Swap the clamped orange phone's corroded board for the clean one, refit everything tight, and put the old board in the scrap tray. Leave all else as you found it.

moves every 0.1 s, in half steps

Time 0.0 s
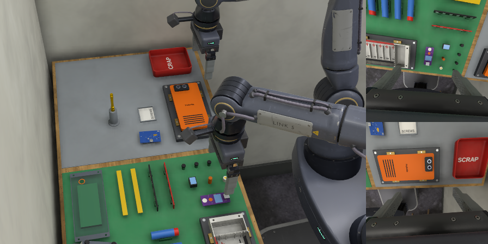C548 R524735516500600500474500597110e601659515 L533733423500600500474500597110e603662390

R502498499 L502498499
R502494499 L502494499
R502486499e500488500 L502486499e500488500
R503480498e500480500 L504480499e500480500
R504484499e500482500 L504484499e500482500
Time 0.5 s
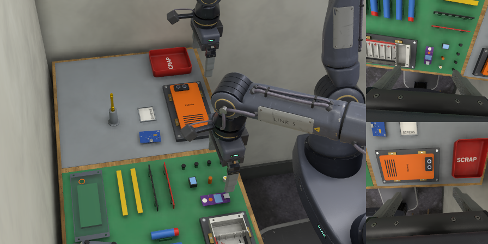C548 R524733516500600500474500597110e601657515 L533730423500600500474500597110e603660390

hold
hold
R502498499
B501498498
B504496494
B505495493
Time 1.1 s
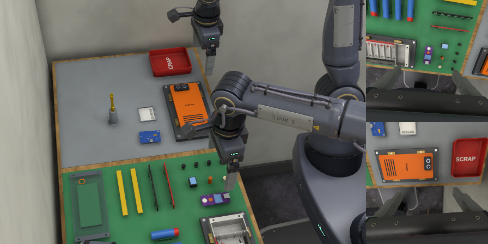C548 R525732518500600500475500597110e601656516 L533730424500600500475500597110e602659390

hold
B501498499
B501499499
B502498497
B502497496
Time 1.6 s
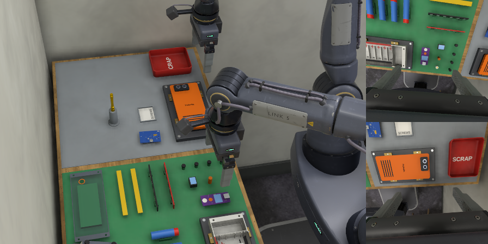C548 R524732520500600500476500597110e600656518 L531730426500600500476500597110e600659392

B503496495
B504495494
B505495493
B505494493
B505494492
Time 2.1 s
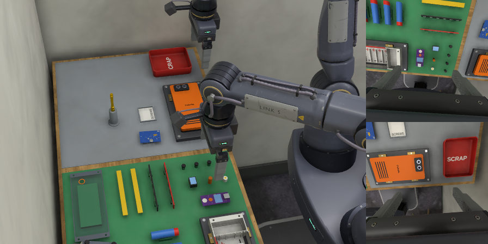C548 R523732524500600500478500598110e599656520 L528730431500600500478500598110e596659395

B506493492
B506493491
B507492490
B507492489
B507492489
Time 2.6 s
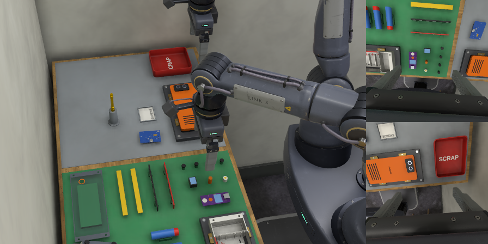C548 R521732531500600500481500598110e597656525 L523730437500600500481500598110e591659399

B507492490
B507492490
B508491489
B507491489
B507492490
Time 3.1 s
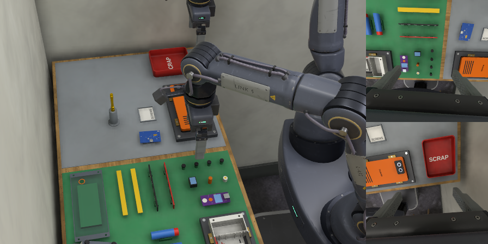C548 R520732539500600500485500599110e596656530 L518730445500600500485500599110e584659405

B507492490
B507492490
B506493491
B506494492
B505494492
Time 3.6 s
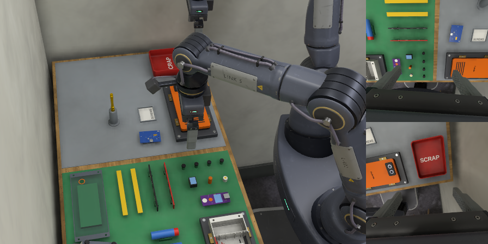C548 R519733546500600500488500599110e595656534 L515730452500600500488500599110e579659409

B505494493
B504495494
B504496495
B503497495
B502497496
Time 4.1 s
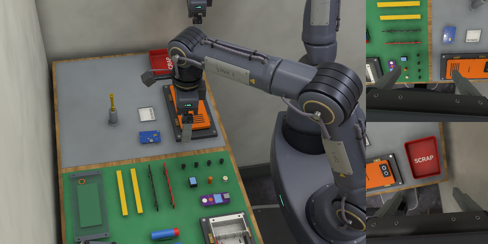C548 R519732551500600500491500600110e594656537 L512730457500600500491500600110e575659413

B501498498
hold
B501500499
B501499499
B501499498
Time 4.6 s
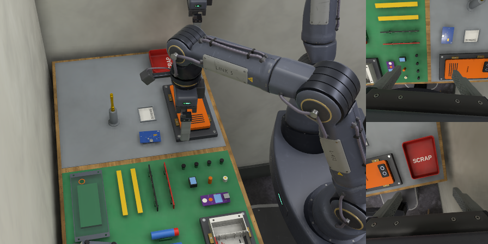C548 R519732552500600500491500600110e594656538 L511730458500600500491500600110e574659413

R502498499 B502498497
B503497496
B503496496
B503496496
B503496495
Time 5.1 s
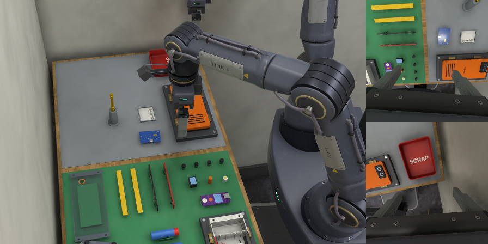C548 R518732555500600500492500600110e593656539 L510730461500600500492500600110e572659416

B503496495
B503497495
B503497496
B503497497
B502498497
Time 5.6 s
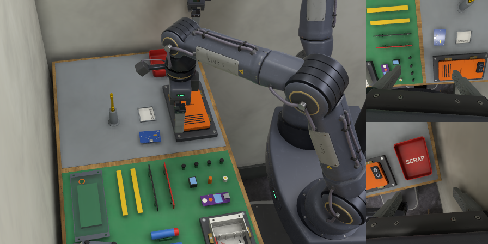C548 R518732558500600500494500600110e593656542 L508730465500600500494500600110e570659418

B501499498
hold
L502498499
hold
hold
R502498499500500500500
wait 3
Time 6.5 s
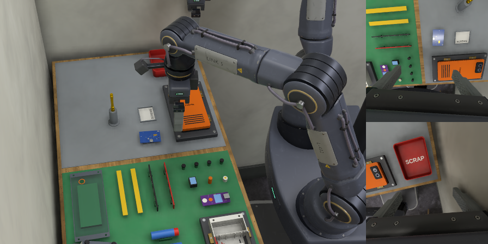C548 R518732558500600500494500600110e593656542 L508730465500600500494500600110e569659418

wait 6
R502498499
hold
hold
hold
hold
R502502484500510500484 L512498485500506500478
R503508465500524500500 L522498468500512500500
R502514434500542500500 L538498446501522502500
R500518413501556502500 L552498427501530502500
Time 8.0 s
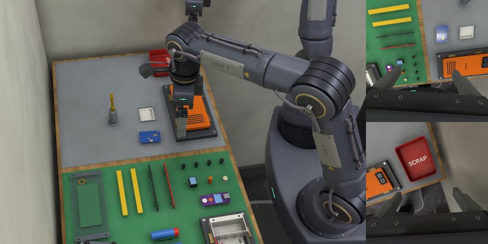C548 R518734551500600500511500599106e593656542 L512730460500600500503500600109e574657413

R501522401500566500500 L561498414500534500500
R501526396500570500500 L564498412499536498500
R501528396500572500500 L566500411499536498500
R500530392498574501500 L566500408500538500500
R501530394498574501500 L566498408500538500500
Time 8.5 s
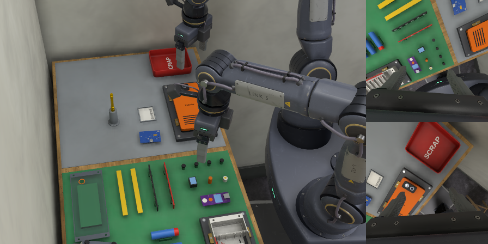C548 R518741525500600501566499575094e589655540 L528730437500600500535500594088e591653394

R501532394498574501500 L565498409499536498500
R500534399500570500500 L564498412499536498500
R501534411500562500500 L558500421500532500500
R501528437498546501500 L544500440500524500500
R501522461498530501500 L531498460499516498500
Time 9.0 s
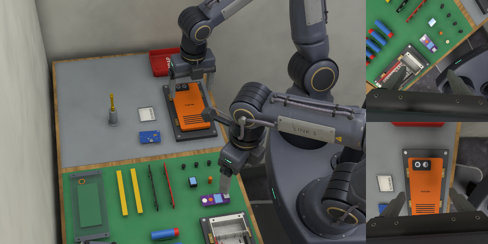C548 R517750501500600501596499528094e579656535 L542730416499600501561499580088e611655381

R501514483498514501500 L517498482497510499500
hold
hold
R501496502500500500500
hold
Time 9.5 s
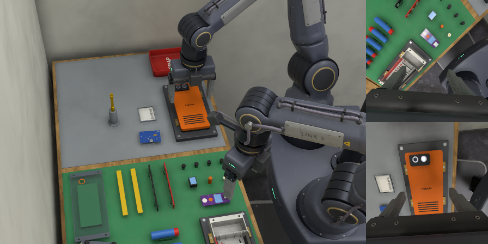C548 R517752499500600500598500522094e577656534 L544730413500600500564500577088e614656380

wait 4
R503498501 L504498499
hold
L503498501
R503498501
hold
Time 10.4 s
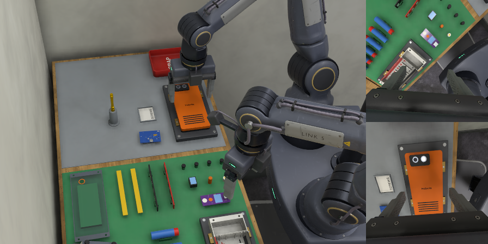C548 R517752499500600500598500522094e577656534 L544730413500600500564500577088e614656380

R503504501
R503514501
R501524502
R501532502
R503532501
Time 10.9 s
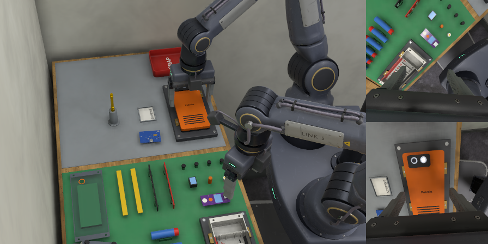C548 R517757499501600500598499522094e575657533 L544730413500600500564500577088e614656380

R503524501
R503512501
R503504501
hold
R500498500500500500460
R500498500500500500460
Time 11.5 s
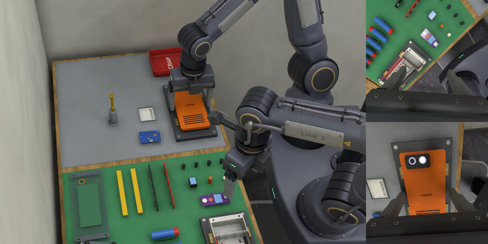C548 R517760499500600500598500522094e573657532 L544730413500600500564500577088e614656380

R503498501500500500460
R503498501500500500460
R506498501500500500490
R504498499500500500490
R504498499500500500490
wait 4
R504490502
R506480501
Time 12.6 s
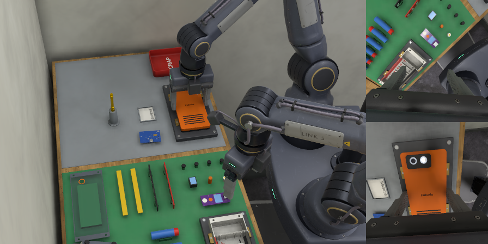C548 R517760499500600500598500522081e573657532 L544730413500600500564500577088e614656380

R506466501
R501456502
R481464510
R462468523
R439480538
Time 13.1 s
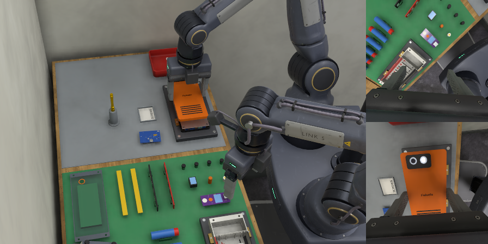C548 R514751501500600500598500522081e575657533 L544730413500600500564500577088e614656380

R421494550
R409504555
R408510556
R409516555
R411522554
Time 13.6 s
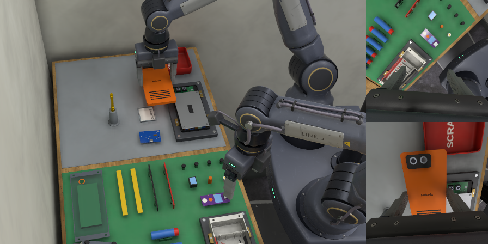C548 R491753515501600500598499521081e560663533 L544730413500600500564500577088e614656380

R414530552
R419536549
R441540534
R464540522
R485530510e481522508
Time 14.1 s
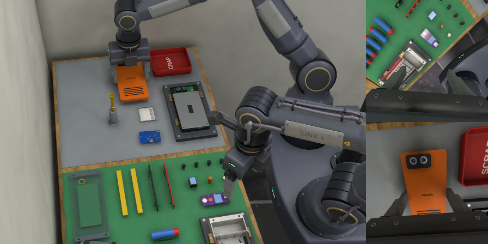C548 R473762526501600500598499522081e546675533 L544730413500600500564500577088e614656380

R497520502501500502513
R502510499 L502498499
hold
R502500499
hold
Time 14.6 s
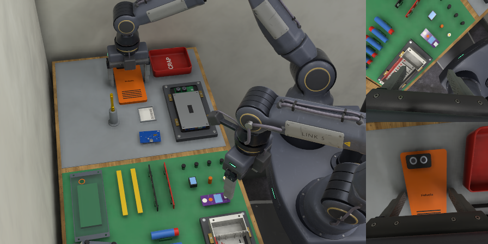C548 R472765526500600500598500522094e544676534 L544730413500600500564500577088e614656380

hold
hold
hold
R502480499
R501460497
R498436479
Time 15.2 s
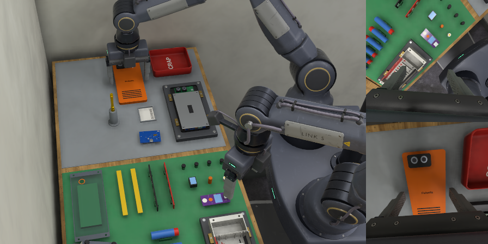C548 R472761526500600500598500522094e545675534 L544730413500600500564500577088e614656380

R495424460500500500460
R490420435500500500460
R485426416500500500460
R484438403
R485448402500500500460
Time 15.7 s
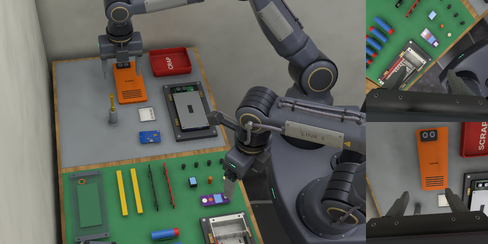C548 R469743509500600501598500521070e545673525 L544730413500600500564500577088e614656380

R484456400500500500460
R485464405
R489480428
R492494452
R497500478
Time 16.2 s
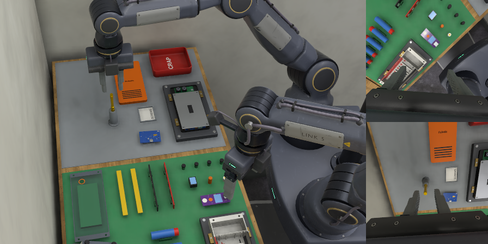C548 R465736488500600501598499521030e539677512 L544730413500600500564500577088e614656380

R500500493
hold
hold
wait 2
R503510501
R503524501
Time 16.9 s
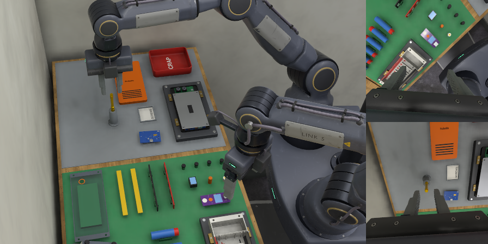C548 R465737487500600500598500522030e539677512 L544730413500600500564500577088e614656380

R501542502
R500556500
R502556499
R502550499e489510509
R502532499
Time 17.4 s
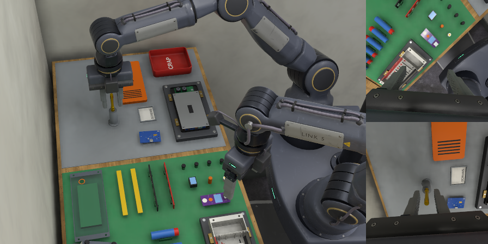C548 R465750487500600501598500521030e538679513 L544730413500600500564500577088e614656380

R503520501
R503508501
hold
hold
R500498500498500501495
hold
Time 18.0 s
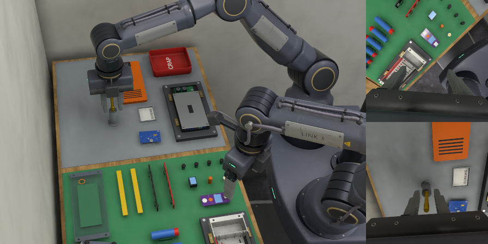C548 R465753487500600500598500521030e537679514 L544730413500600500564500577088e614656380

R503498501500500500495
R503498501500500500495
hold
R501498502500500500495
hold
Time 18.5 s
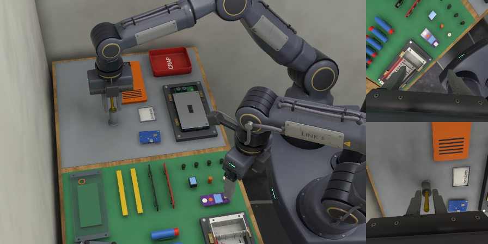C548 R465753487500600500598500521020e537679514 L544730413500600500564500577088e614656380

R503498501500500500495
hold
R503498501500500500495
hold
R500500500500500500497
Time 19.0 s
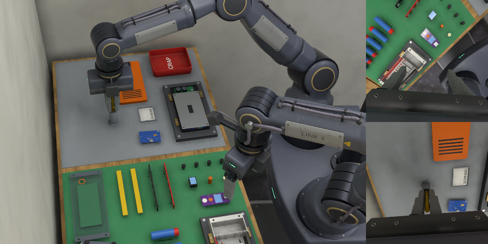C548 R465752487500600500598500521009e537679514 L544730413500600500564500577088e614656380

hold
hold
hold
R503500501500500500497
hold
hold
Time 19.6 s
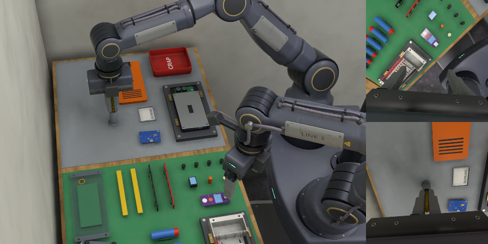C548 R465752487501600500598499521007e537680514 L544730413500600500564500577088e614656380

R503484501
R503466501
R501442502
R501430502
R502434499
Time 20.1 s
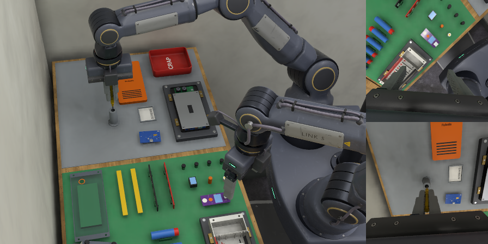C548 R465741487500600500598500521007e538678513 L544730413500600500564500577088e614656380

R502454499
R503476501
hold
hold
hold
R521500498500510500500
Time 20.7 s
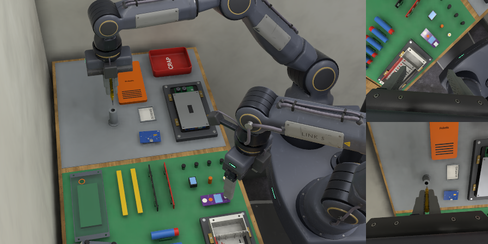C548 R465736487501600500598499521007e539677512 L544730413500600500564500577088e614656380

R544504495500520500500
R573506490501530502500
R589510489501538502500
R599512487500544500500
R598512488499544498500
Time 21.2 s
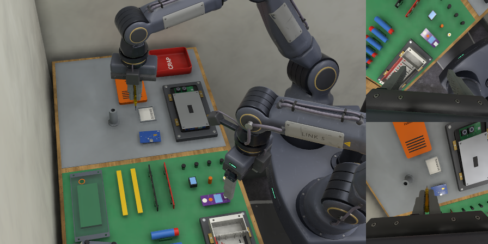C548 R483739484500600501600500493007e553665516 L544730413500600500564500577088e614656380

R598512488500544500500
R600512489500544500500
R599514487500542500500
R593516489499540498500
R571514491500532500500
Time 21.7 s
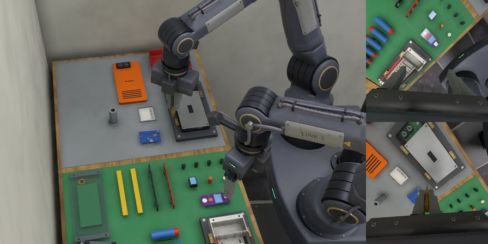C548 R508743480500600500590500456007e570656520 L544730413500600500564500577088e614656380

R547512495500520500500
R525508498500510500500
hold
hold
hold
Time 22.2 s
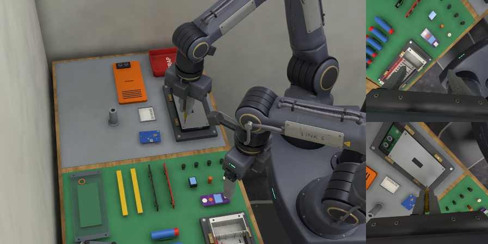C548 R514745480500600500585500448007e573655521 L544730413500600500564500577088e614656380

R499500498
R497504495
R498506494
R501506497
R502506499
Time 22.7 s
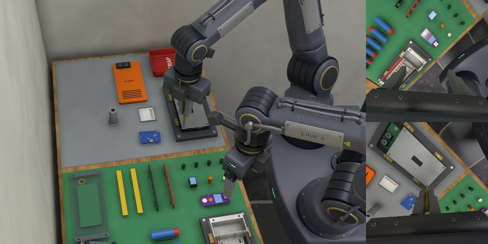C548 R513746479500600500585500448007e572655520 L544730413500600500564500577088e614656380

R501508502500492500500e491506504
R501506502500450500500
R501504502500406500500
R501504502500380500500
R501504502500374500500
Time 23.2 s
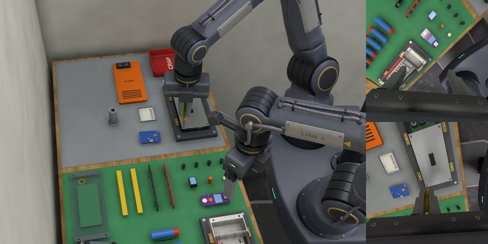C548 R513747479500600500599500512007e570657523 L544730413500600500564500577088e614656380

R501504502500374500500
R501504502500374500500
R503504501500374500500
R503504501500374500500
R503504501502374499500
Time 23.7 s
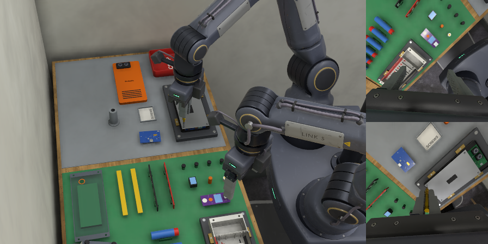C548 R513747479500600500532500595007e568658527 L544730413500600500564500577088e614656380

R503504501502372499500e482512519
R503504501500376500500
R503504501500372500500
R503504501500374500500
R503504501502372499500
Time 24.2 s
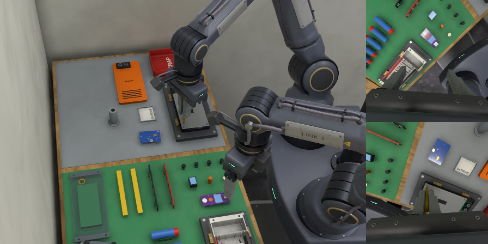C548 R513747478500600500429500571007e564661531 L544730413500600500564500577088e614656380

R503504501500376500500
R503504501500372500500
R503504501500372500500
R503504501500376500500e478520522
R503504501500374500500
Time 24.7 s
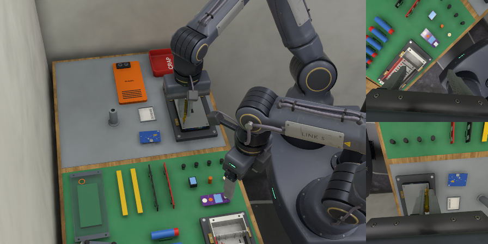C548 R513747478500600500406500467007e561664536 L544730413500600500564500577088e614656380

R504504502500374500500
R504504502500376500500
R504504502500374500500
R503504501500370500500
R503504501500384500500
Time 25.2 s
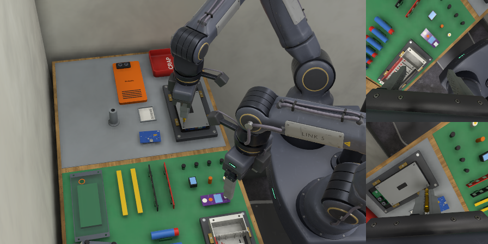C548 R513747478500600500477500403007e556669541 L544730413500600500564500577088e614656380

R503504501500422500500
hold
hold
hold
R501498502
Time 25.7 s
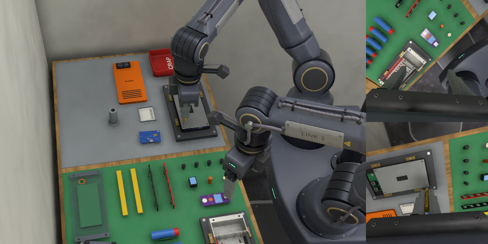C548 R513747478500600500511500401007e555671543 L544730413500600500564500577088e614656380

R501494502499508498500
R501492502500548500500e504494495
R502494499500594500500
R502498499500620500500
R502498499500622500500
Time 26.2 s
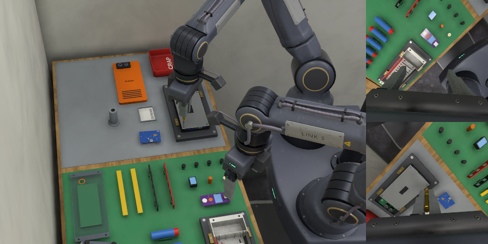C548 R513746478500600500448500415007e557668540 L544730413500600500564500577088e614656380

R502498499500626500500
R502498499500626500500
R500498500500626500500
R501498502500624500500
R501500502500626500500
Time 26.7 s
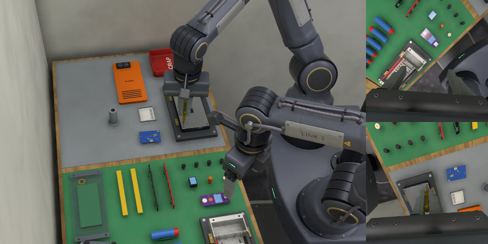C548 R513746478500600500400500499007e562663535 L544730413500600500564500577088e614656380

R503500501500626500500
R503498501500624500500e508492487
R501498502500626500500
R501498502500624500500
R500498500500624500500
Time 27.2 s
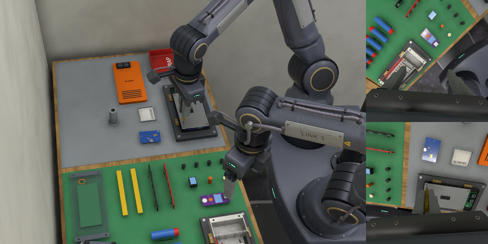C548 R513746478500600500465500594007e565660531 L544730413500600500564500577088e614656380

R503498501500624500500
R501500502500626500500
R503500501500624500500
R503498501500624500500
R503498501500624500500
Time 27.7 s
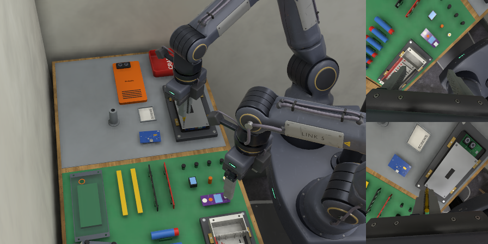C548 R513746479500600500570500572007e568658526 L544730413500600500564500577088e614656380

R503498501500624500500
R501500502500626500500
R501498502500624500500
R503498501500626500500e508496487
R502500499501616502500
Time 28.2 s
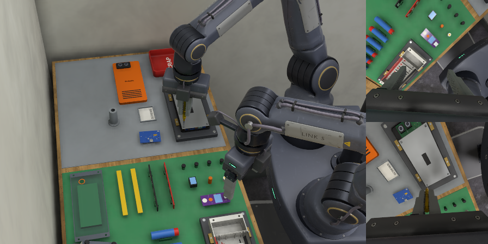C548 R513746479501600500595499469007e571656522 L544730413500600500564500577088e614656380

R503506501501576502500
R503510501500522500500
R501508502500456500500
R501506502500404500500
R501504502500378500500
